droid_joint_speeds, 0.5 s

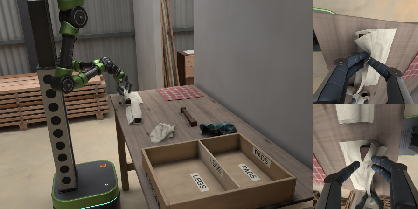R joints -39 -27 130 -34 -62 -132, 357 -87 80, 21 5 -98, -98 5 -21, 26, tips 0 -22 146, 12 21 147, -12 21 147. L joints -36 -28 125 -32 -50 -133, 371 76 54, 26 -11 -96, 97 -1 26, 0, tips 0 9 143, 12 -4 145, -12 -3 146. Torso joints 704. Base. Camera 104 -1969 685, 23 91 -35, 97 -26 -4

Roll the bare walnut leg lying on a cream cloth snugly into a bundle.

[0.08, 0.05, -0.11, 0.03, 0.09, -0.04, 0.79, 0.000, 0.000, 0.000, 0.000, 0.000, 0.000, 0.000, 0.000, 0.000, 0.00, 0.00, 0.00, 0.00, 0.00, 0.00, 1.00, 0.000, 0.000, 0.000, 0.000, 0.000, 0.000, 0.000, 0.000, 0.000, 0.000, 0.000, 0.000, 0.000]
